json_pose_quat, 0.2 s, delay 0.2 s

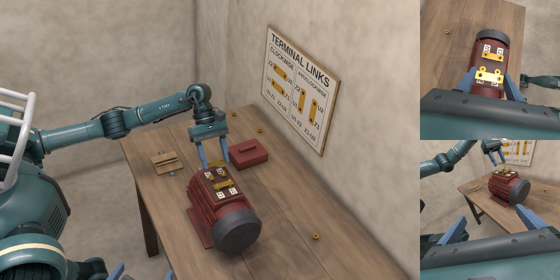R 297 -291 229, 57 75 -34, 81 -58 7, 110. L 599 -19 234, -1 -61 -79, -100 0 0, 59. Base. Camera 225 -825 1074, 31 70 -65, 92 -40 0
{"right": {"position": [0.297, -0.291, 0.229], "rotation": [0.236, -0.717, -0.394, -0.524], "gripper": 0.110}, "left": {"position": [0.599, -0.019, 0.234], "rotation": [0.231, 0.668, -0.670, 0.227], "gripper": 0.059}, "base": [0.000, 0.000, 0.000]}

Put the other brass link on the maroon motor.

{"left": {"position": [0.598, -0.027, 0.230], "rotation": [0.231, 0.668, -0.669, 0.227], "gripper": 0.049}}
